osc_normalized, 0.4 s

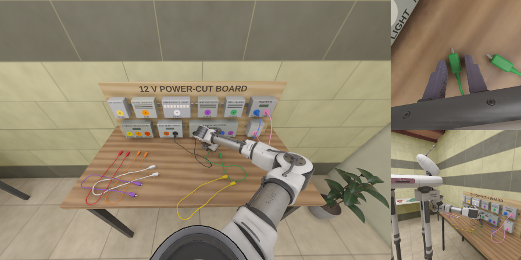R 806 -74 818, 38 -32 -87, -65 -76 0, 27. Base. Camera 255 5 1434, 76 4 -65, 6 -100 0

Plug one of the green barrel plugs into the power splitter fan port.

[0.000, -0.002, -0.002, 0.000, 0.000, 0.000, 0.99, 0.000, 0.000, 0.000]
